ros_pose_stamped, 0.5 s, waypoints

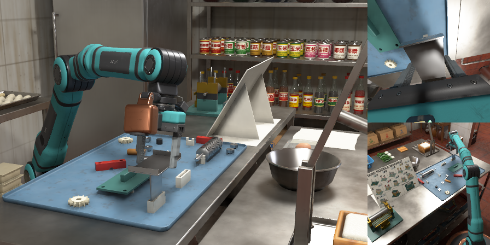R 870 -480 122, 2 -24 -97, 100 8 0, 75. Base. Camera 1422 -1436 495, -43 87 -25, 89 45 0
pose: {position: {x: 0.8702, y: -0.4796, z: 0.1218}, orientation: {x: 0.675, y: 0.728, z: -0.082, w: 0.087}}
gripper: {position: 0.0754}
base: {forward: 0.0000, left: 0.0000, turn_left: 0.000}

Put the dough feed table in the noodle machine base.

pose: {position: {x: 0.8672, y: -0.4624, z: 0.1996}, orientation: {x: 0.675, y: 0.728, z: -0.084, w: 0.087}}
gripper: {position: 0.0654}
base: {forward: 0.0007, left: -0.0007, turn_left: 0.000}
